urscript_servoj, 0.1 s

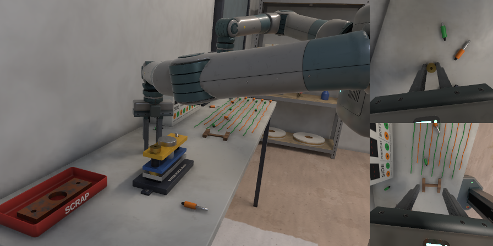R joints 116 67 -117 123 -83 82 -27, 482 -374 967, 0 0 -100, -99 16 0, 72. L joints 78 -3 -88 59 78 -86 1, 677 -97 813, 0 1 -100, -87 -49 0, 29. Torso joints 681. Base. Camera 381 786 1194, 20 -94 -29, -97 -22 6
servoj([2.0264, 1.1615, -2.0389, 2.1477, -1.4503, 1.4374, -0.4770]) # right
rq_move(112) # right
servoj([1.3578, -0.0540, -1.5402, 1.0223, 1.3627, -1.4992, 0.0209]) # left
rq_move(198) # left
set_torso([0.681])
set_base([0.000, 0.000, 0.0000])

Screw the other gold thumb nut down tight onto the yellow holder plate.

servoj([1.3711, -0.0492, -1.5324, 1.0345, 1.3707, -1.5141, 0.0259]) # left
rq_move(255) # left
